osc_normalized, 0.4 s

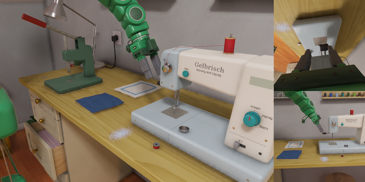R 463 618 975, 49 9 -87, -18 98 0, 52. Camera 1031 102 1217, -74 56 -38, 61 79 0

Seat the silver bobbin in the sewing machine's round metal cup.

[0.013, -0.285, -0.061, -0.025, 0.018, 0.439, -0.10]
